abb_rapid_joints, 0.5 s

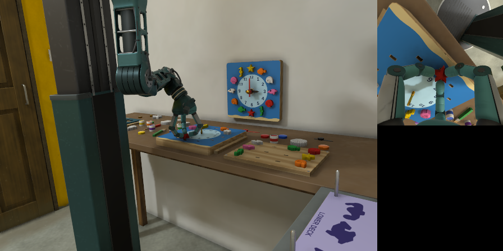R joints -97 -13 107 -40 -99 -87, 125 219 45, 0 0 -100, -100 3 0, 24, tips 0 -21 136, 17 10 137, -18 11 137. Torso joints 795. Base. Camera 524 -734 325, -36 90 -22, 93 36 -6
MoveAbsJ [-96.6,-12.7,107.5,-40.1,-99.2,-86.5], vmax, fine, tool0;
g_MoveTo 24.3;
Set_thumb [0.0,-20.7,136.0];
Set_index [16.9,9.8,136.6];
Set_middle [-18.3,10.6,136.7];
Set_torso [795.1];
Set_base [0.0,0.0,0.0];

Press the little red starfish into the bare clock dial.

MoveAbsJ [-96.6,-12.7,105.9,-40.0,-98.0,-85.6], vmax, fine, tool0;
g_MoveTo 9.6;
Set_thumb [0.0,-15.4,132.8];
Set_index [7.5,4.3,130.3];
Set_middle [-7.3,2.6,128.5];
